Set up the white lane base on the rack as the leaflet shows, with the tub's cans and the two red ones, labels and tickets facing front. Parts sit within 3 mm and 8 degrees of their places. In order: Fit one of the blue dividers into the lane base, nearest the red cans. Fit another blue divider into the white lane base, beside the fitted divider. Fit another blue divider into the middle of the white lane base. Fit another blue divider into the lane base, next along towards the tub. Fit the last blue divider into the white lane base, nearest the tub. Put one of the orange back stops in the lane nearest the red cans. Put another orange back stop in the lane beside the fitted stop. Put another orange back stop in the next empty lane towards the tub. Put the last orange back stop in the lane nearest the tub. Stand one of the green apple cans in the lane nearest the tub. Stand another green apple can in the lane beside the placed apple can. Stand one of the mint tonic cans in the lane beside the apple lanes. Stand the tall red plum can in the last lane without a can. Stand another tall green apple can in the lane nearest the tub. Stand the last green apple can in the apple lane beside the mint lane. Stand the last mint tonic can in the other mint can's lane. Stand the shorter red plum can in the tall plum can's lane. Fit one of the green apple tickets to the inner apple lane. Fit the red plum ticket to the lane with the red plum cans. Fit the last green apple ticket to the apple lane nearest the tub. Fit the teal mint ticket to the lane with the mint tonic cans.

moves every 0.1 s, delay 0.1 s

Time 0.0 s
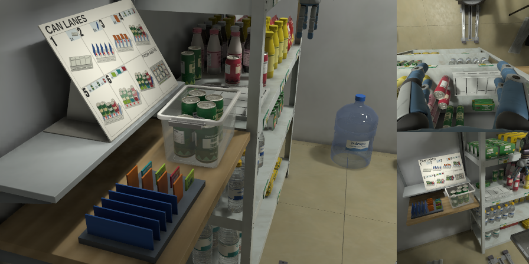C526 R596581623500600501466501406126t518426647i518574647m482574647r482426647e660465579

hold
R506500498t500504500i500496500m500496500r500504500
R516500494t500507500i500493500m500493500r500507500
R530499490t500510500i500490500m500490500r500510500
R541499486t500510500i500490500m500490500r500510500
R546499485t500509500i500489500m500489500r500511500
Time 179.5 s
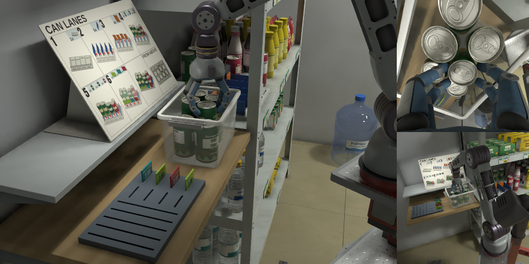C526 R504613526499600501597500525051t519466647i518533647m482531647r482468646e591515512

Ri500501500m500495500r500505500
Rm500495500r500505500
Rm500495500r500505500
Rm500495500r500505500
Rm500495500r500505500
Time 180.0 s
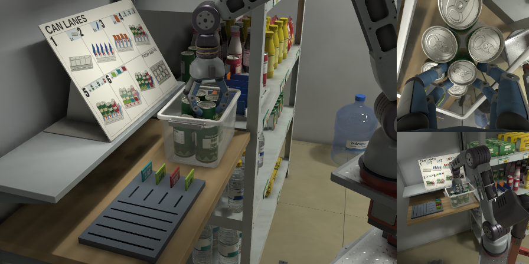C526 R504613526499600501597500525053t519465647i518534647m482524647r482475647e591515512

Rm500495500r500505500
Rt500505499i500492499m500493498r500507498
Rt500515497i500479495m500481493r500519493
Rt500524493i500467489m500470486r500529486
R500499500t500525492i500465487m500471485r500529486
R499492500t499525492m500475488r500524489
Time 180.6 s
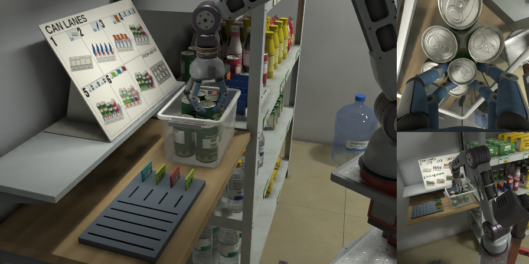C526 R504613526499600501597500525048t520468646i518532646m482515645r482484644e591515512

R499482500i500465487
R500467500r500522490
R500456500
R500450500
R499449500
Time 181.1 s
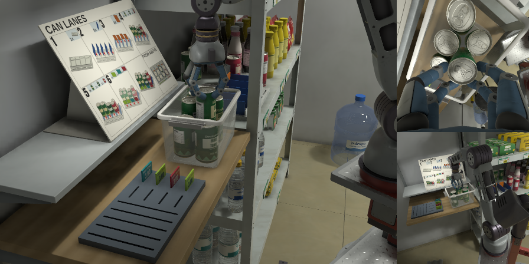C526 R504600526499600501597500525048t520468646i518532646m482515644r482485644e594514512

R500449500
R500450500
R500457500
R500467500
R500481500
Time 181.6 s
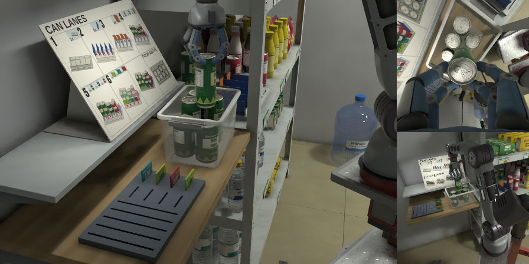C526 R504576526499600501597500525048t520468646i518532646m482515644r482485644e598512511

Rm501477489
hold
hold
R500499500r501521491
R498498496500494500500
R495496489501482500500
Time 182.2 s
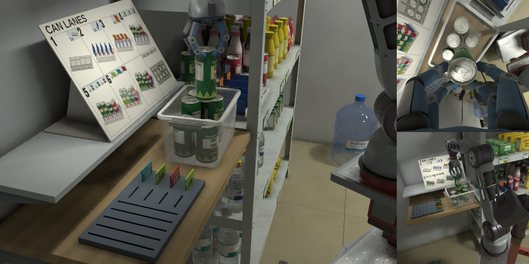C526 R504573526500600501597500525048t520468646i518532646m482515645r482485644e598512511

R491496481501469499500
R488497475501459499500i501465486m501478490r501521491
R486498472501454499500
R487498470501452499500
R486499469501452499500
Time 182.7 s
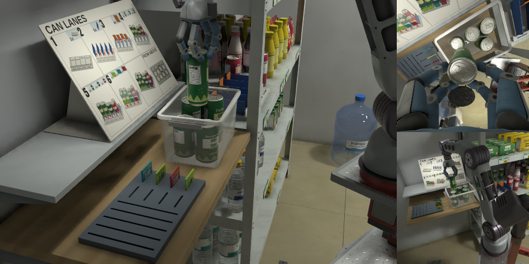C526 R498572513501600503557497582048t520468646i518532646m482515645r482485645e592515508

R486498469501452499500
R486499469501452499500
R486499469501452500500
R486501469501452500500
R486503470501452500500t498525491i501465486m501478490r501521491
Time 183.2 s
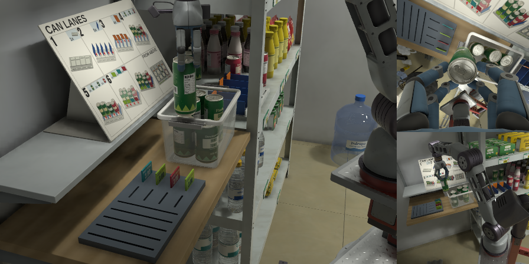C526 R491572499499600505486495599048t520468646i518531646m482515645r482485645e586517503

R486506472501452499500i501465486m501478490r501521491
R487508473500452499500i501465486m501478490r501520491
R488511475500451499500t499525492i501465487m501478490r501520491
R488515477500451499500i501465487m501478490r501520491
R489519479501452499500i501465486m501478490r501520491
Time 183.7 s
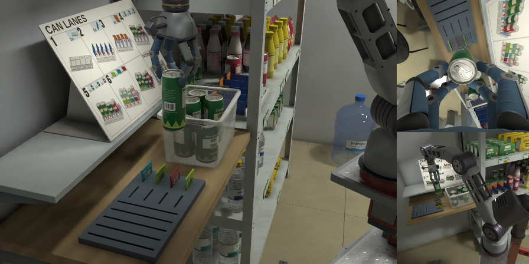C526 R484577485497600505412495547048t519468646i518532646m482515645r482485645e579522497

R489523481501452498500i501465486m501478490r501520491
R490523483501452498500i501465486m501478490r501520491
R489525484500452498500i501465486m502478490r502520491
R490523484500452499500i502465486m502478490r502520491
R490523483500452499500i502465486m502479490r502520491
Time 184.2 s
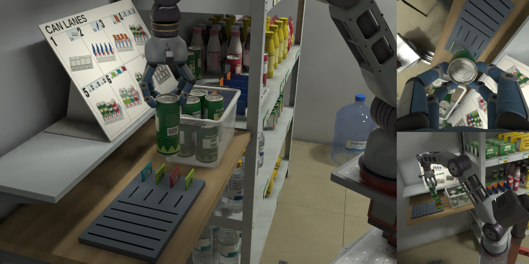C526 R478590476496600504406498467048t519468646i518532646m482515645r482485645e573526493

R491519482501452499500i502465486m502479490r502520491
R491517483501451499500i502465486m502479490r502520491
R492513483500451499500i502465486m502479490r502520491
R494510482500452499500i502465486m502479490r502520491
R495506481500452499500i502465486m502479490r502520492
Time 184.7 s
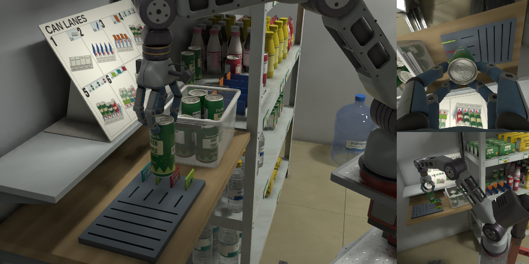C526 R474598467496600502462500407048t519468646i518532646m482515645r482485645e568531489

R496504482500452498500i502465486m502479490r502519492
R497505483500452498500i502465486m502479490r502519491
R498506483500452499500i502465486m502479490r502519491
R498508483500452499500i502465486m502479491r502519492
R498510485501452499500i502465486m502479491r502519492
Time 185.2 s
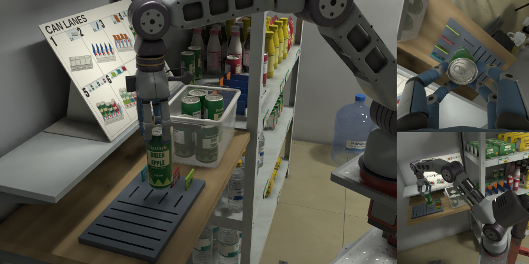C526 R472601459497600500536501407048t519468646i518532646m482515645r482485645e565534486

R498514488501456499500i502465486m502479491r502519492
R499518492500465499500i502465486m502479491r502519492
R499517496500478499500i502465486m502479491r502519492
R500514499500490500500i502465486m502479491r502519492
R500509500i502465485m502479490r502519491
